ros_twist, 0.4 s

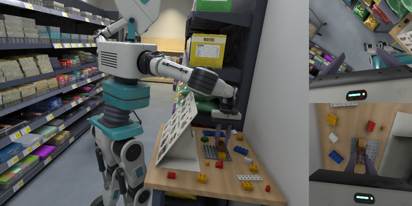R 279 -495 57, 0 0 -100, -67 74 0, 31. L 270 280 409, 0 0 -100, 0 -100 0, 128. Base. Camera -581 -958 520, 63 72 -29, 76 -65 5

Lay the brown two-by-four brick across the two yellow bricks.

right_twist: {linear: {x: 0.001, y: 0.001, z: -0.009}, angular: {x: 0.05, y: -0.03, z: -0.02}}
right_gripper: {position: 0.000}
left_twist: {linear: {x: 0.000, y: 0.000, z: 0.000}, angular: {x: 0.00, y: 0.00, z: 0.00}}
left_gripper: {position: 0.128}
cmd_vel: {linear: {x: 0.000, y: 0.000}, angular: {z: 0.000}}
